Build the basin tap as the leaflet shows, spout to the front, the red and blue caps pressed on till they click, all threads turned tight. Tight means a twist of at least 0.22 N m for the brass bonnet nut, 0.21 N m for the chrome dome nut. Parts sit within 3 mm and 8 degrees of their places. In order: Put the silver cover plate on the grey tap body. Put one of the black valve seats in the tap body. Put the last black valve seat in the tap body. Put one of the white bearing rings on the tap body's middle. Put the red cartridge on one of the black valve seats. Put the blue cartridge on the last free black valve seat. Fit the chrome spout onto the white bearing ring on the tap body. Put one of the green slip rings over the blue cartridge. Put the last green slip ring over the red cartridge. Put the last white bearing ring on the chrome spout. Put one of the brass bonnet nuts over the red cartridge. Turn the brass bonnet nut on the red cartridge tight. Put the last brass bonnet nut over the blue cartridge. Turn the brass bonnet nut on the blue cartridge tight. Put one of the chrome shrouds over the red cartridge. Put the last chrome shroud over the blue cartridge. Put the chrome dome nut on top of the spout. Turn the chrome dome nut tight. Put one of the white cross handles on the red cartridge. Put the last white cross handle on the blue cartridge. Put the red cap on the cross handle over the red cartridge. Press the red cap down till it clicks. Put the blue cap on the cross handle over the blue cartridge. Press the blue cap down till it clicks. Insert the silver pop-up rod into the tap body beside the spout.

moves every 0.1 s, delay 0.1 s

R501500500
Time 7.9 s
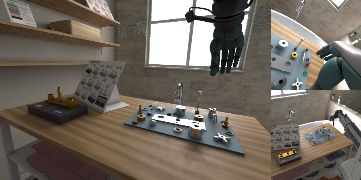C513 R568506359500600499563501577093t515490622i521603619m504605623r487605619l472601598e539461316

hold
Ri501500500r500493502l500498501
Ri502500500m501500500r500464501l501481507
Rm502500500r501442485l504457503
Rm502500500r503441464l509441481
Ri501500500r504464462l509454467
Rr503486474l506477471
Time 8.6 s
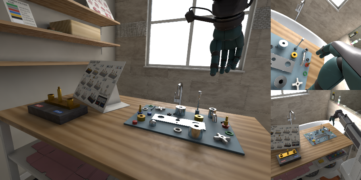C513 R568506359500600499563501577093t515490622i523603619m506605623r489546606l475556601e539461316

Rr501496489l503494489
Rr500499495l501499498
R501497500l501499498
R501492500e500492500
R501488500r500500498l501500498e500487500
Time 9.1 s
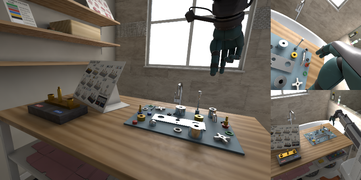C513 R568505359500600499563501577093t515490622i524603619m506605623r491532580l481533573e539459316

R501489500
R501495500l501500499
hold
hold
hold
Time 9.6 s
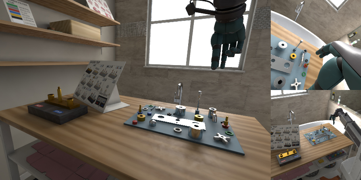C513 R568502359500600499563501577093t515490622i524603619m506605623r491532578l481532571e539456316

B502504502
B508514508
R500500502 B516527517
B522538523
B525545526
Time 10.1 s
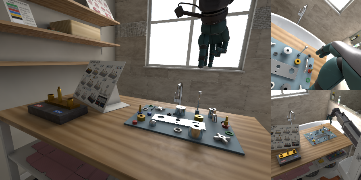C513 R557501375499600500560501580093t515490622i524603619m506605623r491532578l481532571e530456331

B524544526
B521536522
B514525515
B506511507
hold
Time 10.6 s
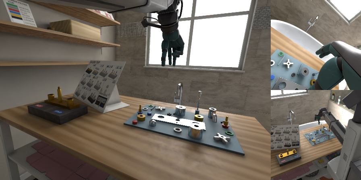C513 R538502400500600499554501584093t515490622i524603619m506605623r491532578l481532571e515456352

hold
hold
hold
hold
hold
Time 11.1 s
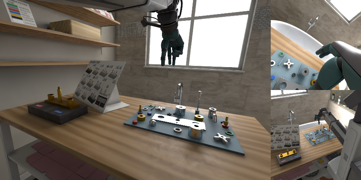C513 R538501399500600499554501584093t515490622i524603619m506605623r491532578l481532571e514456352

hold
R514492485500494500500
R527484469500489500500
R532482463500487500500
R532483463500487500500
R532484463500487500500
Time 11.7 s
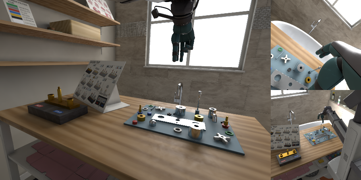C513 R548495386500600500540500592093t515490622i524603619m506605623r491532578l481532571e527450338

R532486463500487500500
R533487463499487500500
R533488464499487500500
R531492466500488500500
R529496467500489500500
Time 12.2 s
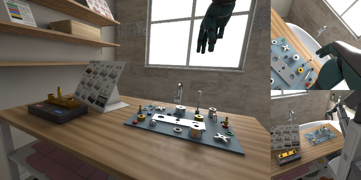C513 R563488367500600500518500598093t515490622i524603619m506605623r491532578l481532571e543445324

R528499467499489500500
R526500471499490500500
R516500483499494500500
R506500495
hold
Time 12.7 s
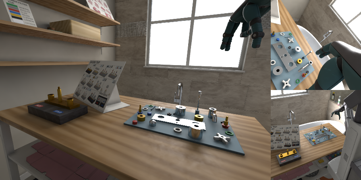C513 R576487351500600500500500600093t515490622i524603619m506605623r491532578l481532571e559444311

R500500501500500500500
hold
hold
Ri499500500m500495501
Ri496500500m499474499
Ri493500500m499447484
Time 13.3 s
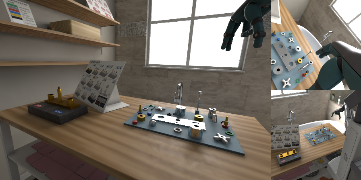C513 R576487351500600500500500600093t515490622i523603619m506601624r491532578l481532571e559444311

Ri493500499m500443468
Rm501462467
Rm501484480
Rm501495491
hold
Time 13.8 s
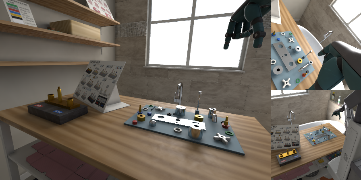C513 R576487351500600500500500600065t515490622i515603619m506537589r491532578l481532571e559444311

R498503501500501500500t500502500i500499501
R487516507500504497500t500505500i500496501
R475531513499508493500t500508500i500493502
R470541515499510492500t500510500i500491503
R472545513500510492500t500510499i500492502
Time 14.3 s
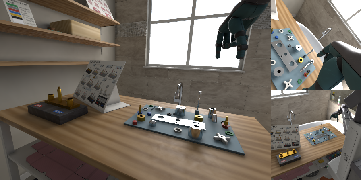C513 R569496355507600499508501600055t515497622i515598620m506536587r491532578l481532571e550450313

R474547513499509492500t500511493i500492499
R474547513499509492500t500511487i499491492
R476548512499509492500t501509487i500490487
R479549510498509492500t501509491i501490486
R482551510497510492500t501506496i502491491
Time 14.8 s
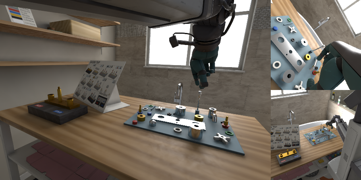C513 R555525362522597493528501596028t516515608i515580609m506536587r491532578l481532571e522476320

R484552509497510492500t500505497i501497496
R485552508497509492500t500503498i500498499
R485552508498509493500t500502500i501496499r500499499
R488548507498507494500t500506499i501491497m500499497r500499496l501500497
R492541505498505496500t500501500i500499500m499500500r500499500l501500500
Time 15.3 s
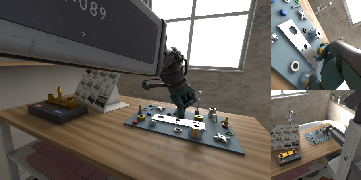C513 R548551366533593484543501590019t517521606i517574605m506536587r491531578l481532571e509496326

R497524502t500499500i499503501m500500501r500500501
R500507500
R501500500500500500500i500502500
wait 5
R502500501
hold
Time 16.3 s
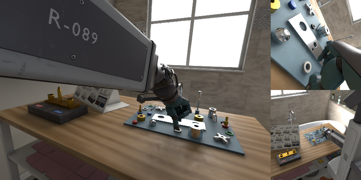C513 R546559366535592481546501589020t516521605i517575605m507536587r491531578l482532570e506505329

hold
hold
R500508500
R500515501
R501515501
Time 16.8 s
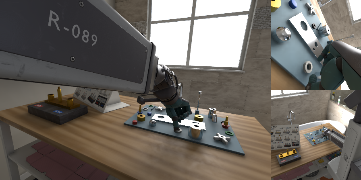C513 R546561367535592481546501589020t516521605i517575605m507536587r491531578l482532570e506506329

R501511500
R501508500
R500506500
R500504500
hold
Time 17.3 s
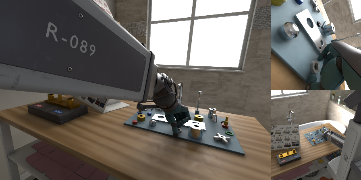C513 R546566367535592481546501589020t516521605i517575605m507536587r491531578l482532570e506511330

hold
Rt500501499i500499501
Rt501504499i501495501
Rt501505499
Ri501495500
R501501500499500500500i500494499
Rt500502500i501494499
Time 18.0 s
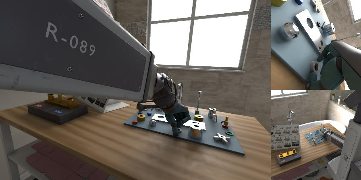C513 R546566367535592481546501589013t517526604i517571606m507536587r491531578l482532570e506511330

Ri501495500
R501501500t500502500i501495500
Rt500499499i500498499
Rt500501499i501496498m500499497r500499497l501500498
Rt500502499m500498496r500499496l502499496
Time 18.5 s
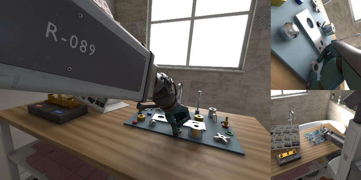C513 R546566367535592481546501589011t517526604i517568605m507536586r491531578l482532570e506511330

R498500501t501504499i501495499m500498496r500499496
R495498502t500504499m500498496r500499496l502499496
R491498503t500503499m500498496r500499496l501499496
R489499504t500502499i500498499m500499496r500499496l501500497
R488500505r500499496
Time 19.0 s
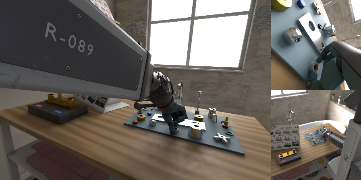C513 R542566368535592481546501589008t518527604i518567605m507533580r492529572l483530563e503510331

R488501506m500501498r500500497l500501500
R490502505t500502499i500497499
R492502503i500498499
R496502502t501500500i500499500m500500501r500499500
R499502501t501499500i501500500m500499501r500500501
